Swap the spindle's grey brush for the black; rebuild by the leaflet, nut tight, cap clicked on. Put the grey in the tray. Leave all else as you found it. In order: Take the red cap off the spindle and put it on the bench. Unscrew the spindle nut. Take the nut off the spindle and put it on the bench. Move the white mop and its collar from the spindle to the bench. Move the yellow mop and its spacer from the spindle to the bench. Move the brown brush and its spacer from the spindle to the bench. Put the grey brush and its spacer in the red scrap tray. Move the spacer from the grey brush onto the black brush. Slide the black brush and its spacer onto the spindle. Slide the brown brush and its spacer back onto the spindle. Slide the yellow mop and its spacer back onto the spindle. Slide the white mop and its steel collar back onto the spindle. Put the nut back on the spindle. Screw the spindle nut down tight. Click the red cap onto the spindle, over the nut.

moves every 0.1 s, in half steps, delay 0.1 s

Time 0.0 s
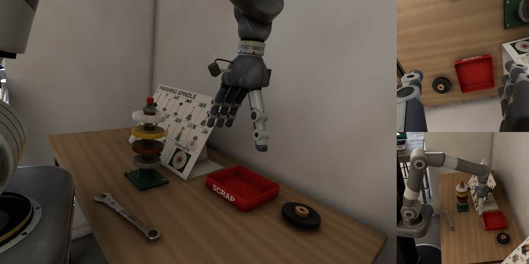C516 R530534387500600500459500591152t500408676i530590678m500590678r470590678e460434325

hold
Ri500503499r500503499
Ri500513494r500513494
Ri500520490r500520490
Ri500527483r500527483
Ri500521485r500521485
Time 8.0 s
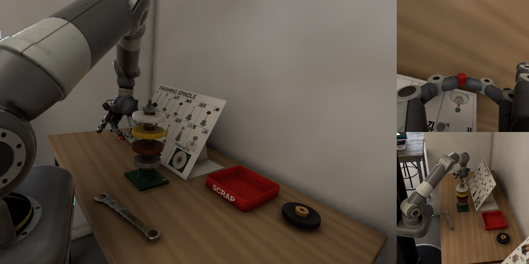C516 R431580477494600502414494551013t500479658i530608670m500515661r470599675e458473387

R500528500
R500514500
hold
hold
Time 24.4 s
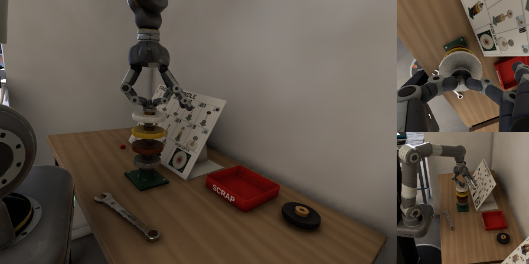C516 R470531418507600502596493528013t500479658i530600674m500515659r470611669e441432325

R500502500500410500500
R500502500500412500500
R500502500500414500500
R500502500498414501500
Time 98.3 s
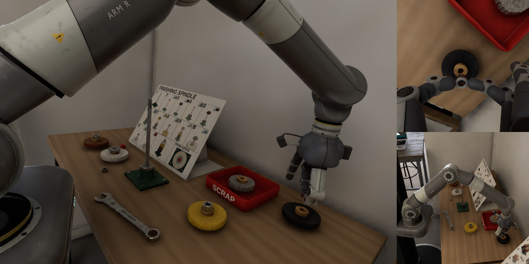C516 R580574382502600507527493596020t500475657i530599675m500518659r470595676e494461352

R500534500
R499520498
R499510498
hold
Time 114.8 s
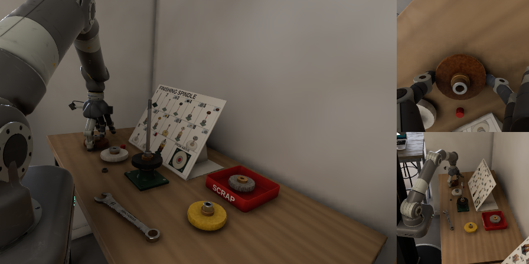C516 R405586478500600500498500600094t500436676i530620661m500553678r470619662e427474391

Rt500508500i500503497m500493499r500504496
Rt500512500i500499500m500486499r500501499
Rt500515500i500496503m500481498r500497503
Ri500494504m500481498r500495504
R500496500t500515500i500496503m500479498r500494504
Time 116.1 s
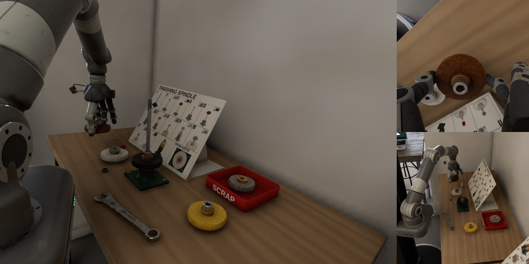C516 R408569474500600500498500600089t500439676i530604673m500551678r470603672e430463382

R563412445r500495502
R567418439r500498500
R570424436r500499500
R571428433r500498501
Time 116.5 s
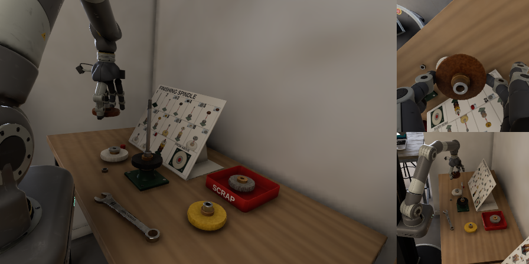C516 R422546461500600501498499600089t500439676i530602674m500551678r470596676e436449367

R575432432
R577436431
R578440428
R580444428
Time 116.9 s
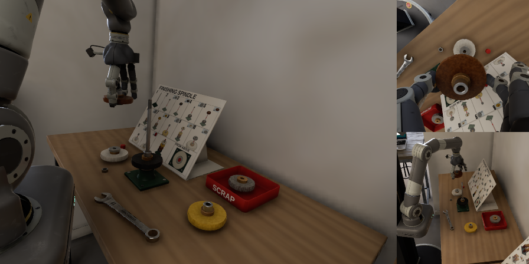C516 R439531446500600501498499600089t500439676i530602674m500552678r470594677e440439349

R582448427
R583452426
R582460427
R575472432
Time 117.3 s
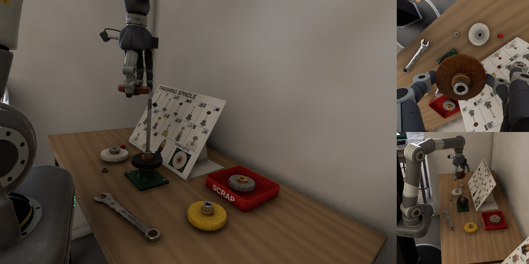C516 R456519430500600501498499600089t500439676i530602674m500551678r470594677e442433333

R554490450
R535506468
R517508487
hold
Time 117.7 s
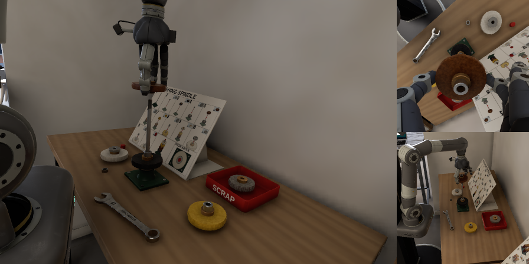C516 R469516419500600501498499600089t500439676i530602674m500551678r470594677e441432325

hold
hold
R499508498
R500518500
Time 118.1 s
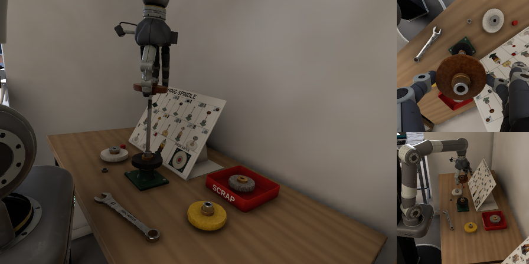C516 R469517418500600500498500600089t500439676i530602674m500551678r470594677e441432325

R500520500
R500520500
R500524500
R500528500
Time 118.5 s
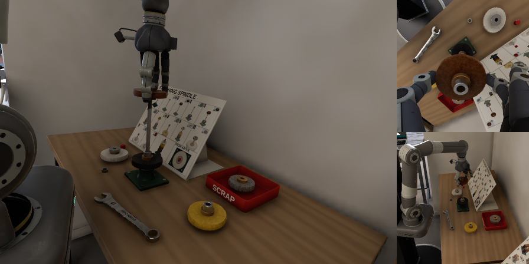C516 R469521418500600500498500600089t500439676i530602674m500551678r470594677e442432326

R498528501
R497526499
R499524498
R500522500
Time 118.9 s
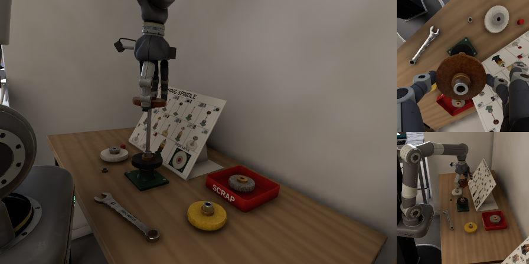C516 R469527418500600500498500600089t500439676i530602674m500551678r470594677e442432327

R500526500
R500528500500500496500
R499530498501500485500
R497532497501500474500
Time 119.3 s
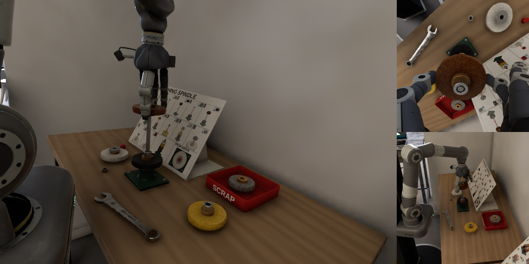C516 R469533418501600500498500600089t500439676i530602674m500551678r470594677e442432329

R495532498501500470500
R496532500501500470500
R496534500501500470500
R496534500501500470500
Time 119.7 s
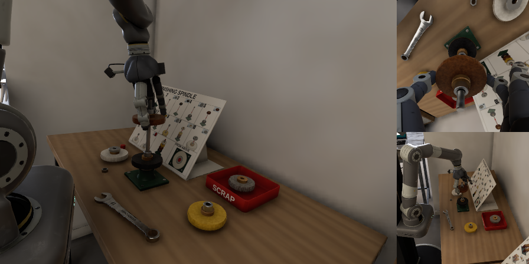C516 R469540418519598500498500600089t500440676i530602674m500552678r470594677e440432329

R495534498500500470500
R494534500500500470500
R496534500500500470500
R495536498501498474500
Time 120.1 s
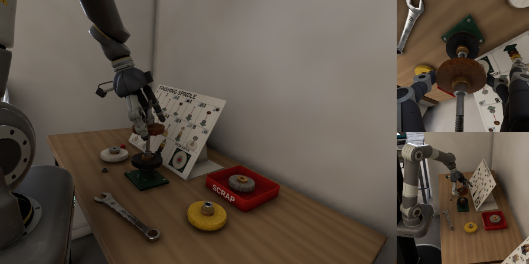C516 R468547418541591500499500600089t500440676i530602674m500552678r470594677e439434334

R497544499501498485500e486512537
R497550499500500494500
R498542501
R499528498
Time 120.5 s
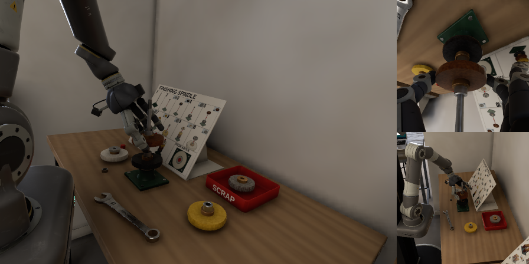C516 R468558418554584501498500600089t500439676i530602674m500552678r470594677e436436343

R499512498
hold
hold
R500500500t500510500i500505497m500484498
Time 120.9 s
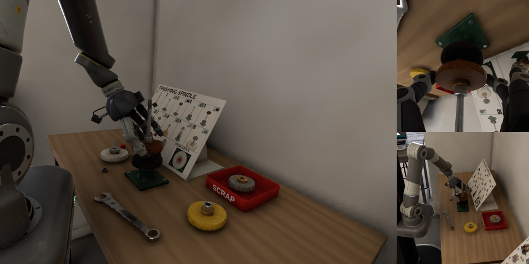C516 R468562418555584501498500600089t500439676i530602674m500552678r470594677e436437345

R500502500t500503500i500502499m500495500
Rt500499500i500501500m500501500
Rt500498500i500499500m500502500
Rt500497501m500503500
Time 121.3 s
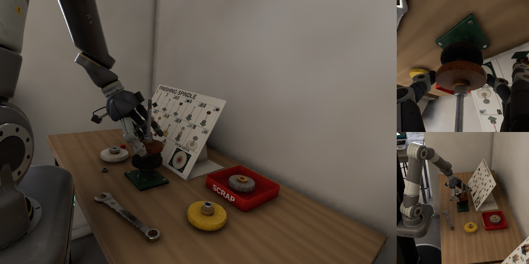C516 R468562418554584501498500600092t500438676i530602674m500553678r470594677e436437345

Rt500496501i500497502m500504500
Rt500488501i500510494m500515500r500515492
R500496500t500489500i500515490r500517491
R500478500t500492499i500515489r500517490
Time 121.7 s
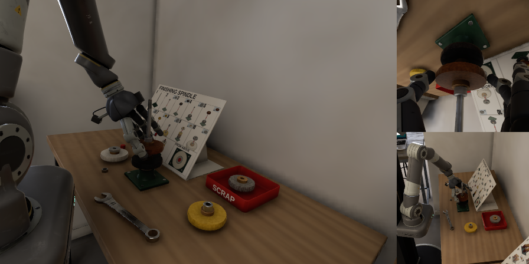C516 R468562418555584501498500600110t500430677i530606671m500563679r470602673e436437345

R502456499t500498499i500508494r500516489
R506432498501498504500t500501499i500505496r500513490
R517418500500494506500t500503500i500505496r500509492
R548420497500490511500i500505496r500504496
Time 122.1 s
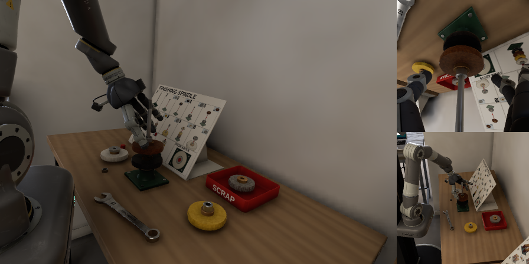C516 R468553418554584502498500600120t500426676i530614666m500569678r470620661e437435338

R578434492497486516500i500505496r500503497
R604460481497482520500t500501500i500505496r500503497
R617488465496480523500i500505496
R611512448496478525500i500505496r500503497
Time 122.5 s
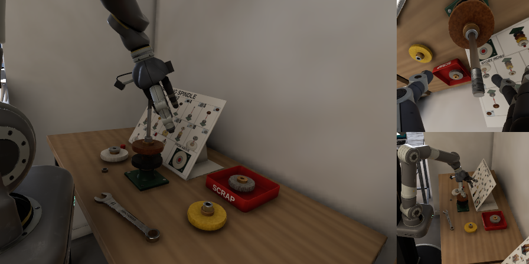C516 R487539415541591506484500599118t500428676i530619662m500569678r470619662e439432325

R598528438495476526500i500505496r500503497
R585542424492476524500r500503497
R572554413492476524500
R559564406492476524500i500502498r500505496
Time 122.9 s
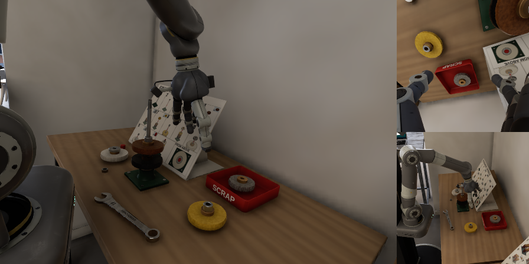C516 R507546400521598507467500594117t500429676i530623658m500569678r470616664e444432323

R545568402491478522500
R528570410490482519500r500506495
R516572422490484514500r500505496
R508560446495490508500r500504496
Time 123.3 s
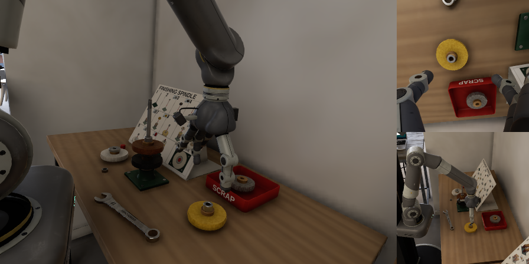C516 R515560382505600503453500588117t500429676i530623659m500569678r470620661e451433327

R501544470496496506500r500503497
R498524488
R499508498
R500500500499498498500
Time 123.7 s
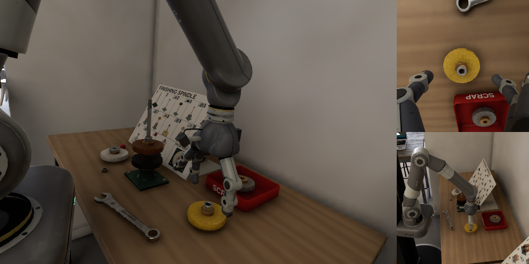C516 R516570374499600500449500586117t500429676i530623659m500569678r470624657e457435330

hold
R498502501500500500500t500502500i500502498m500498500
R500514500t500505500m500496500
R500530500m500496500
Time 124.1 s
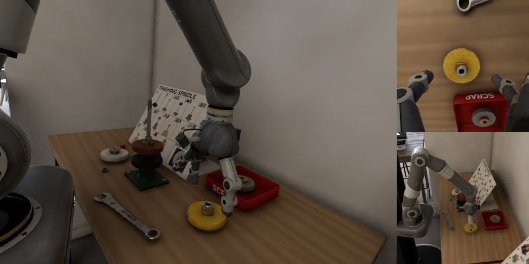C516 R516571374500600500448500586116t500429676i530622659m500568678r470624657e457435331

R500546500m500497500
R502554499t500501500i500502498m500496500r500499501e523516534
R502550499t500499500i500503497m500499500r500501500
R500540500t500501500i500503498m500496500r500500501
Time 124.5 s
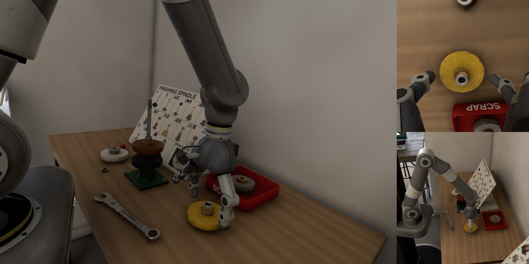C516 R516581374500600499449500586108t500433676i530622660m500564678r470624657e461438336

R499524498t500506500i500500499m500489500r500496503
Rt500501500i500503497m500501500r500500499
Rr500502498
hold
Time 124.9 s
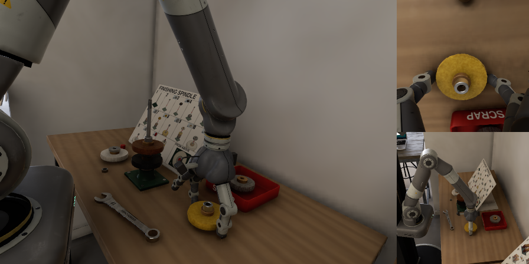C516 R516585374500600500449500586102t500435676i530623658m500560678r470623658e464439340

Rt500502500m500498500
Rt500506500m500496500
R500500500m500495500
Rm500495500
Rm500495500
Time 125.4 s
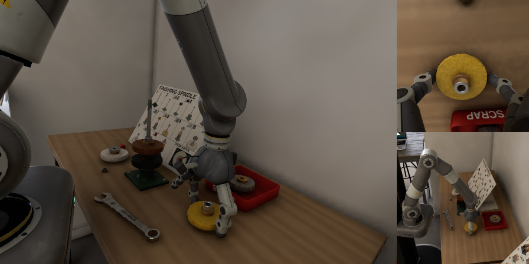C516 R516585373500600500448500586100t500437676i530625656m500560678r470625657e464439339

Rm500495500
Rt500498500m500495500
Rt500500499m500499500
Rt500505500i500497503m500492500r500497503
Rt500510500i500493506m500485499r500494505
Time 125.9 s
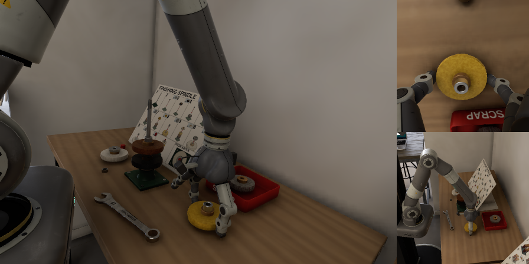C516 R516585374500600500448500586094t500438676i530625656m500555678r470625657e464439340

Rt500513500i500493506m500481498r500493506
Ri500492506r500492506
R500498500t500515500i500492506m500480498r500492506
R500492500i500492506r500492506
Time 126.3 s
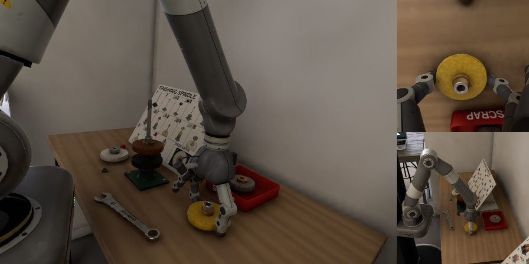C516 R516585374500600500448500586090t500439676i530616664m500553678r470616664e464439340

R500484500i500492505r500492505
R498466501500502500500i500492505r500492505
R497446503500504500500i500492505r500492505
R489422511500508500500i500492505r500492505
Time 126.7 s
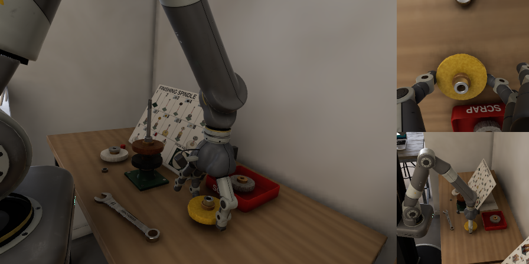C516 R516582374500600500449500586090t500440676i530607670m500553678r470607669e462438337

R478404521500512500500i500493504r500492504
R467396532500516500500
R460398541498518501500r500495502
R454404547499520503500
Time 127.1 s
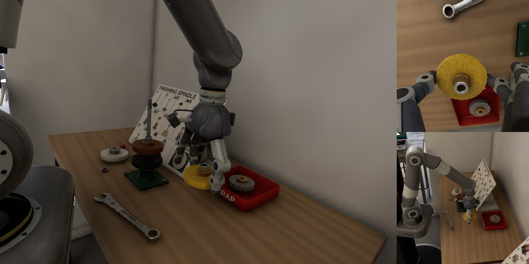C516 R510559379501600501458500591090t500440676i530599675m500553678r470597675e451433326

R447408552499522503500i500498501r500497501
R442414556499522503500
R437418560500522500500
R436424562500522500500
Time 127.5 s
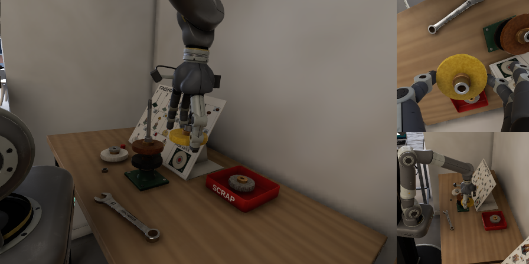C516 R500541389500600500472500596090t500440676i530598676m500553678r470594676e443431319

R435426565499520503500
R432432568499518503500
R430438569501518502500
R428448565501516502500
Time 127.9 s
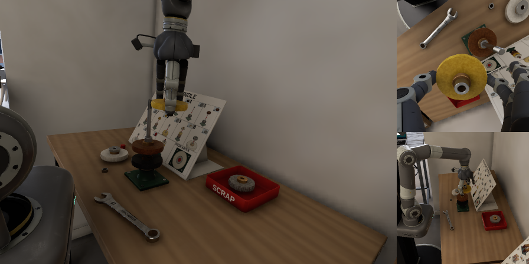C516 R483523405500600500489500599090t500440676i530597676m500553678r470594676e441431318

R434460563501512502500
R450482549500508500500
R470500528500504500500
R486506514
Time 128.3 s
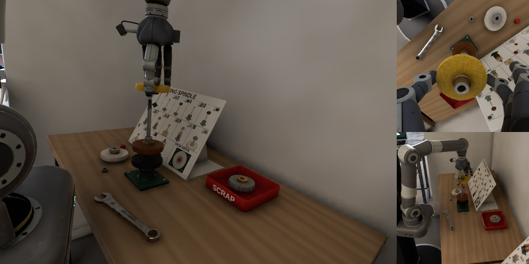C516 R470516417501600499498501600090t500440676i530597676m500553678r470594676e441432324

hold
hold
hold
hold
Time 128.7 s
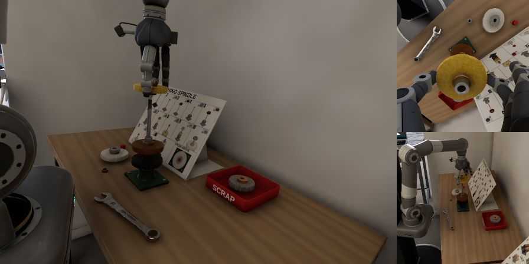C516 R469517418500600500498500600090t500440676i530597676m500553678r470594676e441432325

R499508498
R499516498
R499520498
R500522500
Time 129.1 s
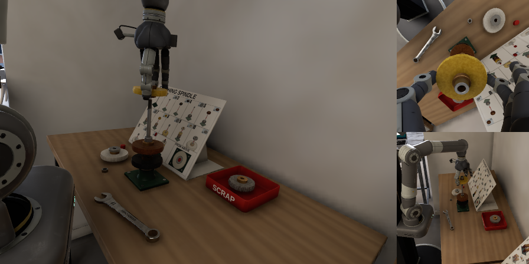C516 R469519418500600500498500600090t500440676i530597676m500553678r470594676e441432325

R500524500
R500528500
R499528498
R499526498
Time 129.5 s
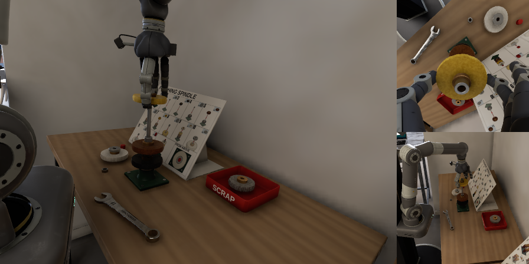C516 R469524418500600500498500600090t500440676i530597676m500553678r470594676e442432326

R500522500
R500520500
R500524500
R502530499
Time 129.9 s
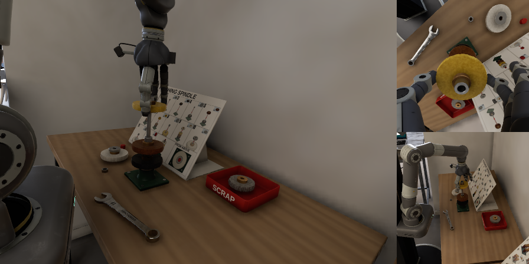C516 R469530418500600500498500600090t500440676i530597676m500553678r470594676e442432328

R502542499
R499552498
R500556500
R500554500
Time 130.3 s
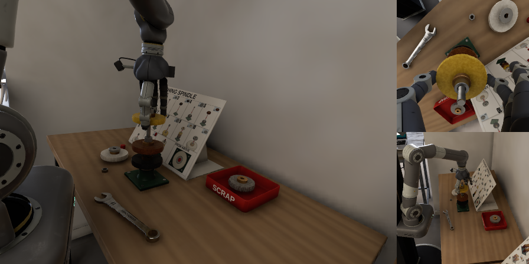C516 R469541418500600500498500600090t500440676i530597676m500553678r470594676e443433330

R499542498
R499526498
R500510500
R500502500
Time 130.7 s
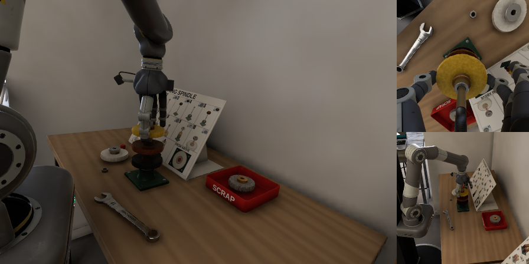C516 R469549418500600500498500600090t500440676i530597676m500553678r470594676e445434334

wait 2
R500500500t500507500m500490500
R500502500t500501500m500499500
Rt500498500m500501500
Rt500497501m500502500
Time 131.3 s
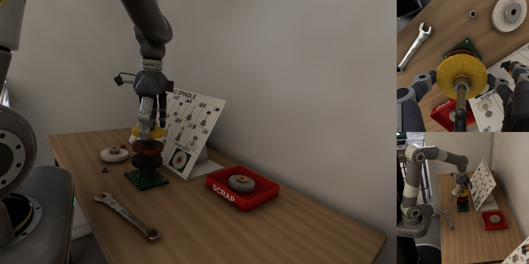C516 R469549418500600500498500600092t500439676i530597676m500555678r470594676e445434334

Rt500496501m500503500
Rt500491501i500508496m500510500r500509496
Rt500489500i500516491m500514500r500516491
R500496500t500491499i500520487r500517491
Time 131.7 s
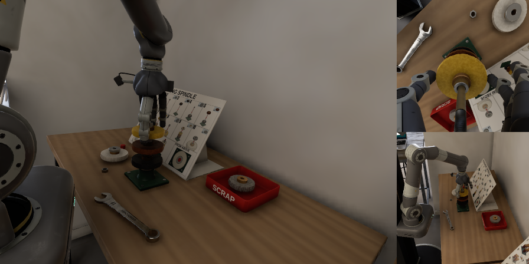C516 R469549418500600500498500600106t500433677i530602674m500561679r470599674e445434334

R500480500t500496499i500515489r500516490
R499462498t500500499i500509492r500513491
R497452499500498500500t500502499i500509492r500511491
R490450502500494500500i500508493
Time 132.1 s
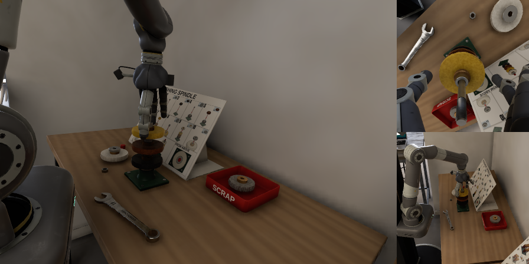C516 R469544418500600500498500600119t500427677i530616664m500570678r470618662e444433332

R465458509500480500500r500505496
R436470517500466500500i500506494
R414486532498448501500i500503497
R407500548498434501500i500503497
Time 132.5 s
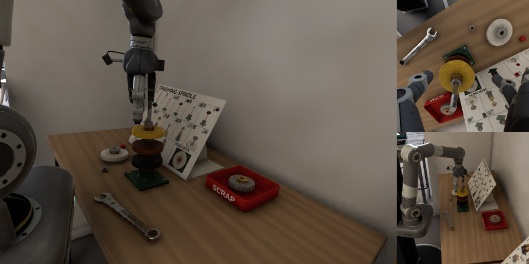C516 R461536420500600501483499599118t500429676i530620661m500570678r470625657e442433329

R413518558500428500500i500503497e492512552
R423530563500424500500i500506494
R435544567500424500500
R451558568501424502500
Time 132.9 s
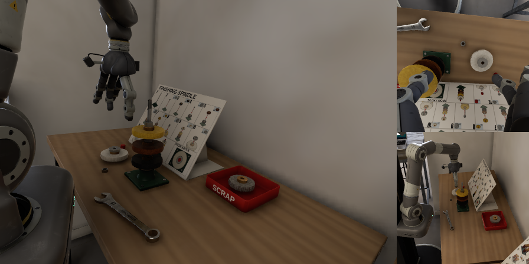C516 R442539432500600499433501575118t500429676i530618663m500570678r470625657e440435340

R462574565503424501500
R473586559503428501500
R484590542503438501500
R493586528503452501500
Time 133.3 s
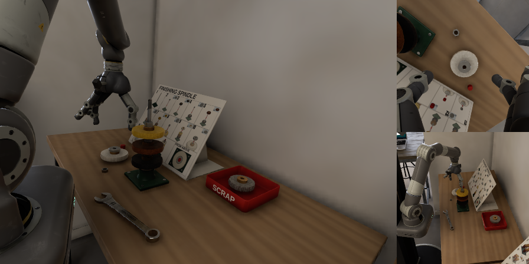C516 R432557448500600499402501519118t500429676i530619662m500570678r470625657e443444358

R499564513503470501500
R501542504503484501500
R502520499
hold
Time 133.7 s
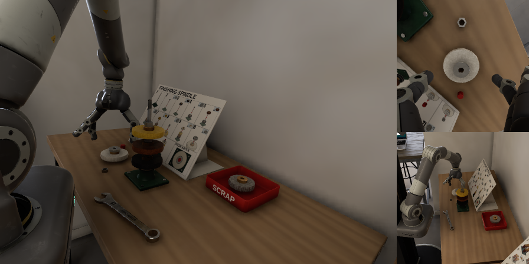C516 R431570450500600499400500498118t500429676i530619662m500570678r470625657e445450367

hold
R502500499
hold
hold
R500518500t500505500m500496500
